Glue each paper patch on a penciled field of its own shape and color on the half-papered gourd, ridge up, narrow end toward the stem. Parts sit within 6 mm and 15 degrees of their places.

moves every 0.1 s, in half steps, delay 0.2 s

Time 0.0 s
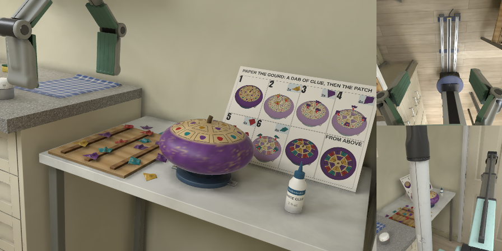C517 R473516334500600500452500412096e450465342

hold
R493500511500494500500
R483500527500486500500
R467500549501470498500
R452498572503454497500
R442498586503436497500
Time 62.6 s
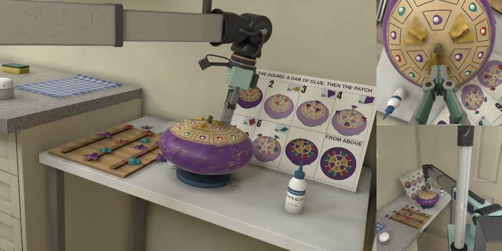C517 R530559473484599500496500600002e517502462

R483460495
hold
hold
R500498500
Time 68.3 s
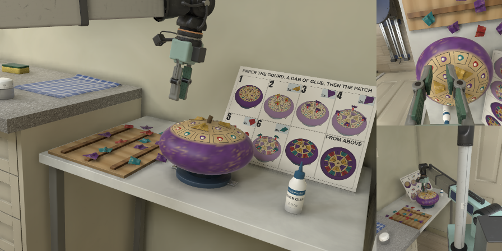C517 R493548477490599499564508576024e478494464

R387542512493590494500
R392554511495590495500
R394564510496588493500
R396570510498588493500
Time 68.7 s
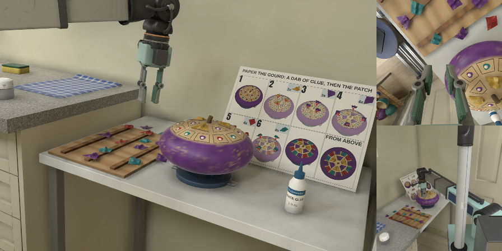C517 R475554479493600499593507535024e459499464

R394578510498586493500
R392584511499584496500
R396586510499576496500
R403582508501566496500
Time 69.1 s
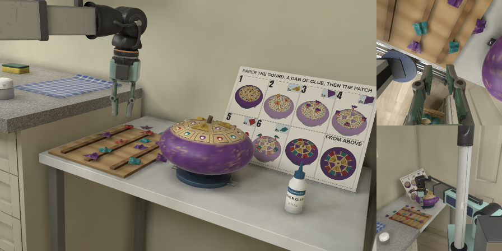C517 R458566481497600500599503488024e441509464

R424574507501550496500
R447560505501536498500
R472538503
R487520501
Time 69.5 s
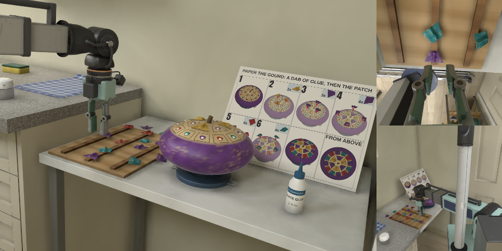C517 R444579482499600500590501457024e427520464

hold
hold
hold
R500514500
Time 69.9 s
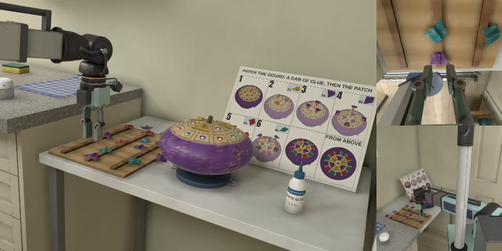C517 R443581482499600500588501453024e426522464

R500530500501502498500
R499550502
R499558502
R499554502
R500544500
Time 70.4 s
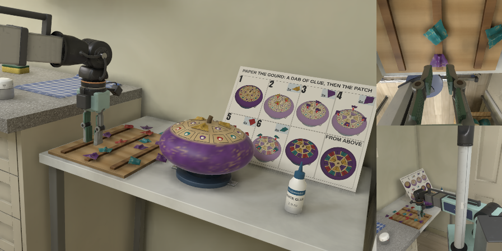C517 R442586483500600501588500453024e426527464

R500526500
hold
R500504500
hold
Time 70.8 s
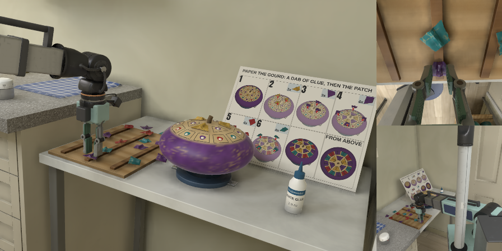C517 R442593483500600501588500453024e426532464

R500500500500500500476
hold
hold
hold
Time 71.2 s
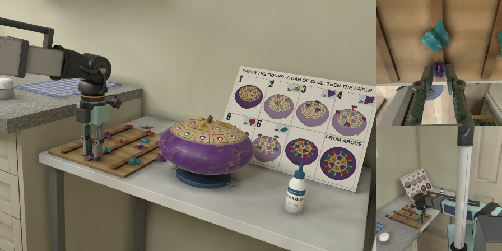C517 R442593483500600501588500453007e426532464

hold
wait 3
R500478500
R506452500500498500500
R531422494500490500500
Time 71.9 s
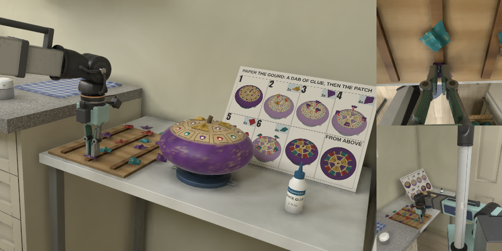C517 R442593483500600501588500453006e426532464

R560404485501480502500
R593396477503468503500
R615396472505458505500
R628398469507450504500
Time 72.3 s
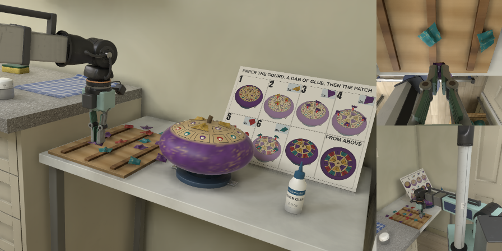C517 R450579481499600501592501461006e433520463

R637404467507444504500
R641410466510438503500
R646420464510436503500
R652434463512434501500
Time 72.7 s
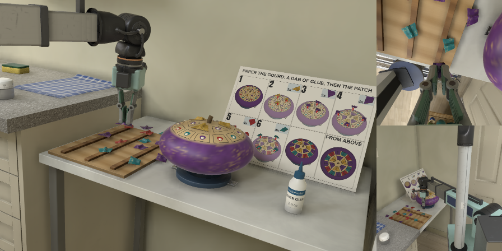C517 R471563476496600505599505489006e453507458

R657448462513436499500
R661468461513438497500
R663482462511442497500
R660500463511450497500
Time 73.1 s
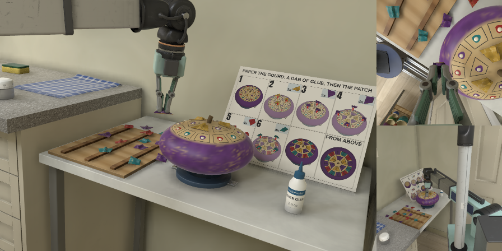C517 R496553469492599510596505526006e479499452

R649514466509458496500
R616532476507470496500
R576544487505482497500
R538544496
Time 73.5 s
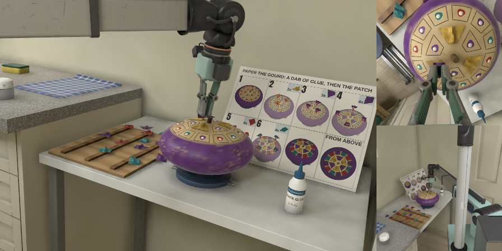C517 R520554464491599513587501550006e503500446

R515532500
R504518501
R499510502
hold
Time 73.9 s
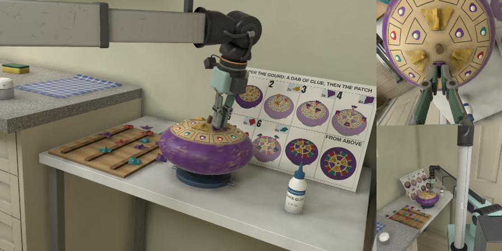C517 R525560463491599514585500553006e507505445

hold
R500502500500500500518
hold
hold
hold
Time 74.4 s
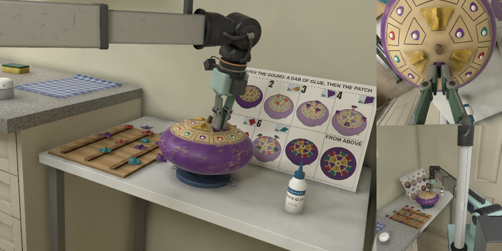C517 R525561463491599514585500553011e507505445

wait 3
R500500500
R498496501
R491478504
R480460513500504500500
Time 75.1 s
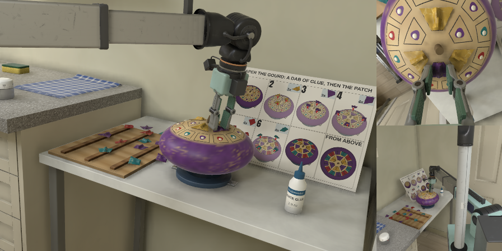C517 R525561463491599514585500553024e507505445

R449446536498510501500
R420444562496520501500
R392448583493528502500
R376456596491536504500
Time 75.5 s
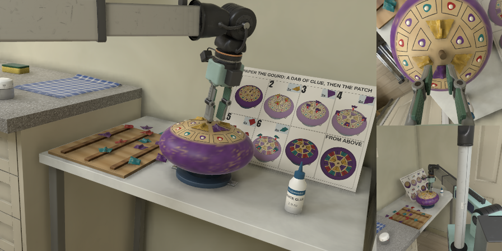C517 R519553468492599514587501549024e501499450

R370466601491542504500
R368478604489548503500
R366494603489550503500
R366510603489552503500
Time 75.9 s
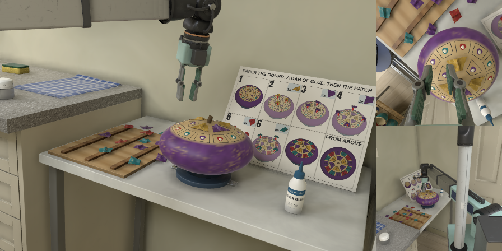C517 R498547484493599510596504528024e482493465

R369530600489554501500
R373548599490554499500
R378568596492554498500
R383580593492552498500
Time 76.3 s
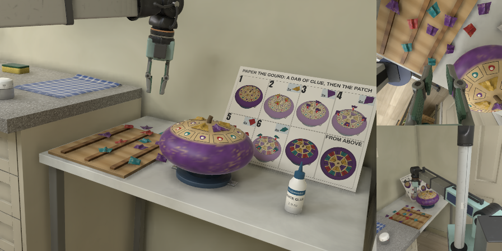C517 R477551501494600505600506498024e462496481

R384588590494550498500
R386592588494548498500
R392592583497542497500
R401590578497536497500
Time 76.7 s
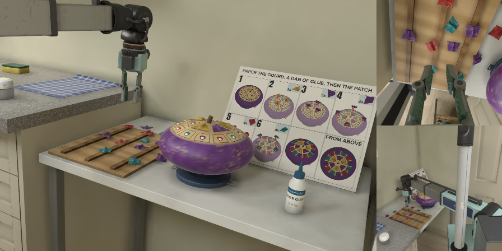C517 R458564516497600502595504470024e444508496

R422582560499526498500
R445568544501518498500
R469544523500510500500
R485522511
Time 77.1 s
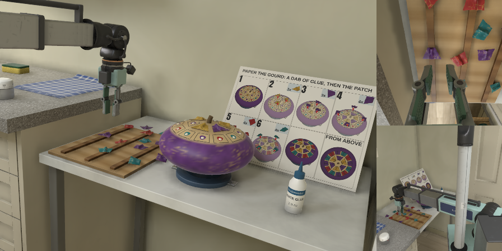C517 R444578527499600501589501454024e431520506

hold
hold
hold
R500514500
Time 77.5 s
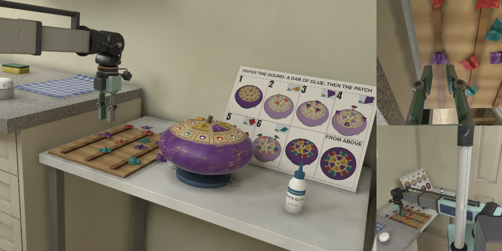C517 R442581528499600501588501452024e429522507

R499530502501500498500
R499548502499500498500
R499558502
R500556500499498498500
R500544500
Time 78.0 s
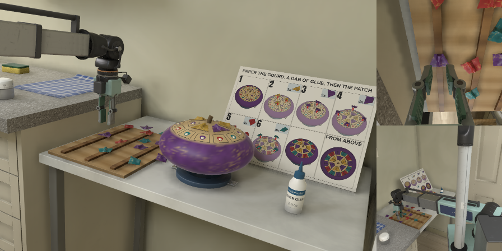C517 R442586529500600501588501452024e429528507

R500526500
R498514499500500500500
hold
hold
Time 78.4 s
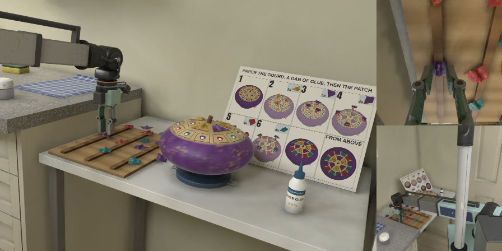C517 R442593529500600500588500453024e429533508

R500500500500500500476
hold
hold
hold
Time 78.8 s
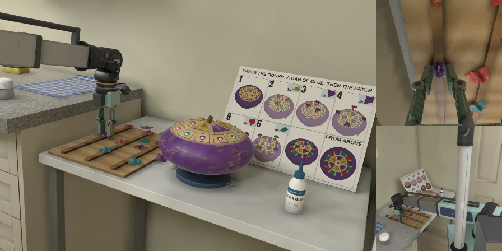C517 R442593529500600500588500453018e428533508

hold
hold
R500478500
R505456497500502500500
R526432478501510498500
